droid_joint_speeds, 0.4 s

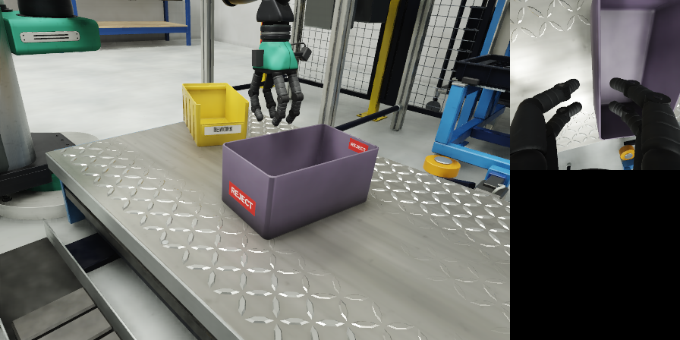R joints 77 144 144 -3 -84 24, 223 -776 165, -2 -12 -99, -18 -98 12, 39, tips 18 -28 147, 18 28 147, -18 28 147, -18 -27 147. Torso joints 329. Camera -327 -1250 393, 65 62 -45, 71 -70 6

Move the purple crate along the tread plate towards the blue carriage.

[0.00, 0.007, 0.007, -0.01, 0.02, 0.00, 0.69, 0.000, 0.000, 0.000, 0.000, 0.000, 0.000, 0.000, 0.000, 0.000, 0.000, 0.000, 0.000, 0.000]
